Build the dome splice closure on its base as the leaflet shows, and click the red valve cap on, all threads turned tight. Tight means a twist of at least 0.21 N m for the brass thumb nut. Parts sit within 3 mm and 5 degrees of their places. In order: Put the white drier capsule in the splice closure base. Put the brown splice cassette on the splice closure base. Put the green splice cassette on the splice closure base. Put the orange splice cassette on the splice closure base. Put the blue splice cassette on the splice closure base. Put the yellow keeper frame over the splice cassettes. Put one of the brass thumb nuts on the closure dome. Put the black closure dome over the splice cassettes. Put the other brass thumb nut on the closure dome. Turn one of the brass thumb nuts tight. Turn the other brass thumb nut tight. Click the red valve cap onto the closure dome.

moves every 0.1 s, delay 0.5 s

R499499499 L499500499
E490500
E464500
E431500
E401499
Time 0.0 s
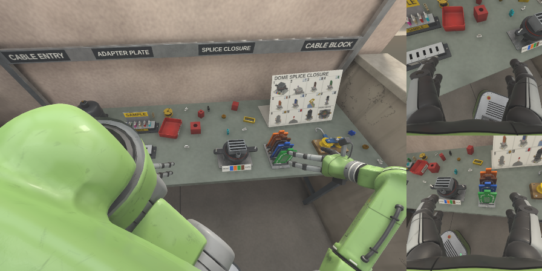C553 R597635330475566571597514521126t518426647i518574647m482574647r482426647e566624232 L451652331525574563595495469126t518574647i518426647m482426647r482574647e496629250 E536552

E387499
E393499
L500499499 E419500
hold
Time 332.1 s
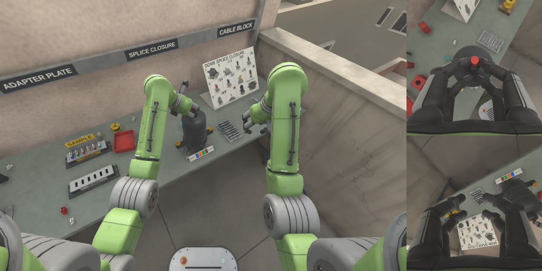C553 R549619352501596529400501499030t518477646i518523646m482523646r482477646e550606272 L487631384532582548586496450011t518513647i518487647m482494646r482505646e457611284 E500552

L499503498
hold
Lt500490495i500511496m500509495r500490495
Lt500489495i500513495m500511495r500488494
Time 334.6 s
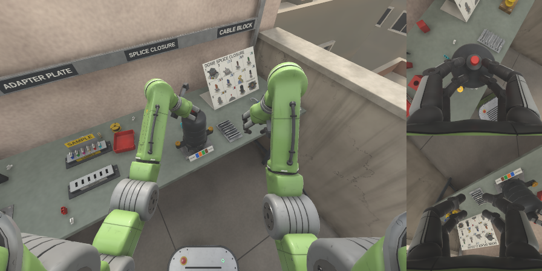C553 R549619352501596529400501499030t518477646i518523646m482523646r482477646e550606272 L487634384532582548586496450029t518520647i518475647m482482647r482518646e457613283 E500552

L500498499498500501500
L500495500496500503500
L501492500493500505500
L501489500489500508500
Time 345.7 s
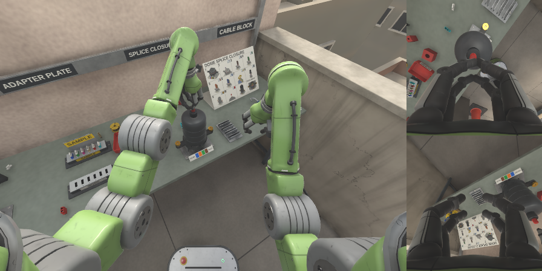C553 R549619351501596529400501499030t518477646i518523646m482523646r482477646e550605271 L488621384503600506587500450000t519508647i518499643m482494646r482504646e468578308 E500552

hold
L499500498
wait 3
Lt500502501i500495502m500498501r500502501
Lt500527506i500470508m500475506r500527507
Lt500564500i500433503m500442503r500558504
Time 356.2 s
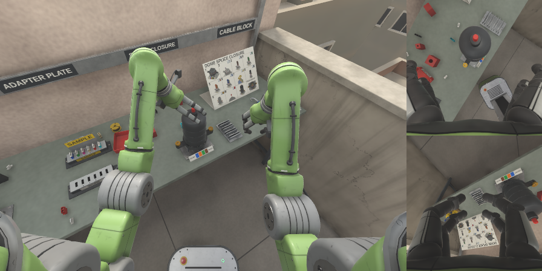C553 R549619352501596529400501499030t518477646i518523646m482523646r482477646e550605272 L478615370520591535587500450126t518601627i518398629m482402633r482598633e457599283 E500552

done
